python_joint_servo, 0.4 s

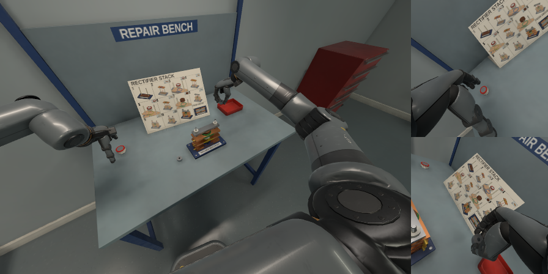R joints 54 58 -36 74 84 -66 -18, 712 -323 185, 0 1 -100, 81 58 1, 19, tips 17 27 123, 25 62 125, 6 61 125, -14 43 57. L joints 74 82 -72 112 -116 61 -119, 561 205 176, 1 -1 -100, -100 -10 -1, 96, tips 17 13 122, 29 -106 123, 6 -107 125, -18 -107 121. Torso joints 690. Base. Head -19 47. Camera 126 -27 594, 64 -23 -73, -33 -94 0
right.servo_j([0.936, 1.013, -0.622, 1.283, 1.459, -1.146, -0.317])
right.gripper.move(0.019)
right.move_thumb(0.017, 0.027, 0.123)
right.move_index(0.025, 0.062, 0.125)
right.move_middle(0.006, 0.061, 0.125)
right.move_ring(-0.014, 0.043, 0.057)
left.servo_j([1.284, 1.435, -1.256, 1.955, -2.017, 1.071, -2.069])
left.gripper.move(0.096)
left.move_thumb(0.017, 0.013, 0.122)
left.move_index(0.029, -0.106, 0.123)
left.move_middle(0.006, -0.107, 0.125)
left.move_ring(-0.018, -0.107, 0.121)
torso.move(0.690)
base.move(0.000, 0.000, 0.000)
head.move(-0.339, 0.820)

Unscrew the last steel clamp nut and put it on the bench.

right.servo_j([0.883, 0.922, -0.646, 1.142, 1.417, -1.029, -0.402])
right.gripper.move(0.004)
right.move_thumb(0.018, 0.041, 0.119)
right.move_index(0.025, 0.056, 0.123)
right.move_middle(0.006, 0.053, 0.122)
right.move_ring(-0.013, 0.042, 0.057)
